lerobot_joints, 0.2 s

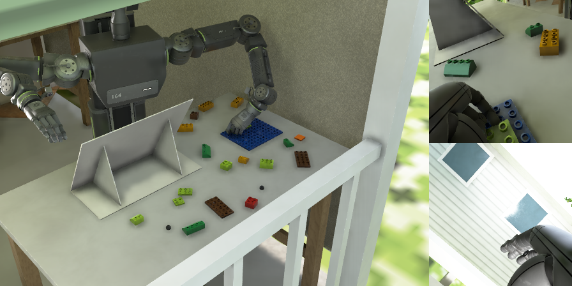R joints 42 107 -30 128 -98 29 -151, 470 -340 323, 48 13 -87, 84 22 50, 81, tips 13 -10 103, 18 89 104, 3 90 105, -11 90 102, -24 88 86. L joints 57 100 -93 115 125 -61 -74, 225 365 9, -39 -4 -92, -25 97 6, 17, tips 14 -19 91, 14 -58 92, 5 -38 53, -8 -36 48, -18 -35 43. Torso joints 672. Base. Camera 1721 -504 1077, -74 39 -55, 46 89 0
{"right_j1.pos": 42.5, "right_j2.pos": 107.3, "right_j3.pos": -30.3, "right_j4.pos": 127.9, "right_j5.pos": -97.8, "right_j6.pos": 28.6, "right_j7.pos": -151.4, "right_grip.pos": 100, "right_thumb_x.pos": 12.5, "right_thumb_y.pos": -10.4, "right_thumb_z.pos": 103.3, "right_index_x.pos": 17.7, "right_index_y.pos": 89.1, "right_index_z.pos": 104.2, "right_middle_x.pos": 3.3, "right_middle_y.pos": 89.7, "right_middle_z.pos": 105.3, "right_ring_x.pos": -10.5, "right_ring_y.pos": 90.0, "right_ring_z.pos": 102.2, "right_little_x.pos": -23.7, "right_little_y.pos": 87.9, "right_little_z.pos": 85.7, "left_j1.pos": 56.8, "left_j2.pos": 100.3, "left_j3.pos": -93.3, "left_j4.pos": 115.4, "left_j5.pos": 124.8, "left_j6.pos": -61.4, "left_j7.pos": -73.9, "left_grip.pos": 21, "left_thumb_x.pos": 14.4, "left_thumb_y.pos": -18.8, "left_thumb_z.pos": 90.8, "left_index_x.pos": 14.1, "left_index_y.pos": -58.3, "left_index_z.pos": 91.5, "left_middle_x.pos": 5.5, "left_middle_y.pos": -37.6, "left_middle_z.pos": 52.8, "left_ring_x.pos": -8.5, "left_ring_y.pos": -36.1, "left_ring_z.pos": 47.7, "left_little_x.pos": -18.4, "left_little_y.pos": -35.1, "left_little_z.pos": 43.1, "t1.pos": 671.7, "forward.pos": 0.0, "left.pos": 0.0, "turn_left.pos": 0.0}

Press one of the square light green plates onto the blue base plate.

{"right_j1.pos": 42.4, "right_j2.pos": 107.2, "right_j3.pos": -30.2, "right_j4.pos": 127.9, "right_j5.pos": -97.8, "right_j6.pos": 28.8, "right_j7.pos": -151.3, "right_grip.pos": 100, "right_thumb_x.pos": 12.5, "right_thumb_y.pos": -10.3, "right_thumb_z.pos": 103.3, "right_index_x.pos": 17.8, "right_index_y.pos": 89.0, "right_index_z.pos": 104.3, "right_middle_x.pos": 3.3, "right_middle_y.pos": 89.6, "right_middle_z.pos": 105.3, "right_ring_x.pos": -10.6, "right_ring_y.pos": 89.9, "right_ring_z.pos": 102.2, "right_little_x.pos": -23.7, "right_little_y.pos": 87.8, "right_little_z.pos": 85.8, "left_j1.pos": 56.7, "left_j2.pos": 99.7, "left_j3.pos": -93.5, "left_j4.pos": 114.7, "left_j5.pos": 124.9, "left_j6.pos": -61.3, "left_j7.pos": -74.2, "left_grip.pos": 2, "left_thumb_x.pos": 14.3, "left_thumb_y.pos": -24.3, "left_thumb_z.pos": 88.3, "left_index_x.pos": 15.1, "left_index_y.pos": -50.8, "left_index_z.pos": 89.0, "left_middle_x.pos": 5.5, "left_middle_y.pos": -37.7, "left_middle_z.pos": 52.8, "left_ring_x.pos": -9.0, "left_ring_y.pos": -35.7, "left_ring_z.pos": 47.1, "left_little_x.pos": -17.9, "left_little_y.pos": -34.3, "left_little_z.pos": 43.6, "t1.pos": 671.5, "forward.pos": 0.1, "left.pos": -0.1, "turn_left.pos": 0.0}
